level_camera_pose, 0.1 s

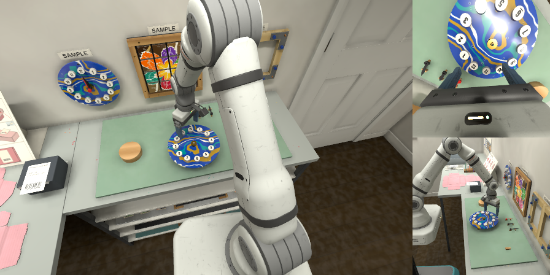R -75 652 540, 0 100 0, -56 0 -83, 96. Base. Head -7 53. Camera 748, 0 80 60, 100 0 0
R481663385500600500444500417096 B500500500 E500500

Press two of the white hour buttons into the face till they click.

R481663384500600500419500442096
